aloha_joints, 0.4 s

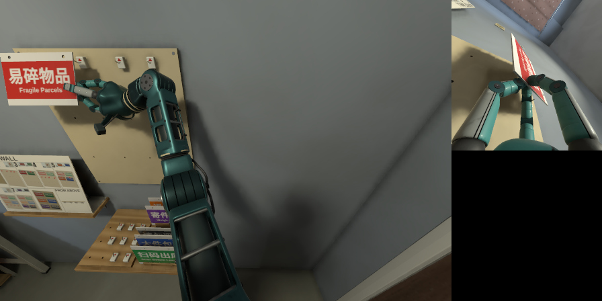R joints -110 88 54 49 -93 -33, -339 547 650, -95 19 24, 23 -9 97, 0, tips 0 -6 152, 9 5 153, -5 3 151. Torso joints 594. Base. Head 86 33. Camera 35 88 734, 6 84 -54, 100 -7 0
[-1.923, 1.536, 0.950, 0.853, -1.615, -0.576, 0.00, 0.000, -0.006, 0.152, 0.009, 0.005, 0.153, -0.005, 0.003, 0.151, 0.594, 0.000, 0.000, 0.000, 1.501, 0.576]

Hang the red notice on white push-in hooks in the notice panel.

[-1.921, 1.537, 0.945, 0.848, -1.608, -0.577, 0.16, 0.000, 0.015, 0.138, -0.020, -0.012, 0.130, 0.020, -0.011, 0.130, 0.594, 0.000, 0.000, 0.000, 1.500, 0.576]
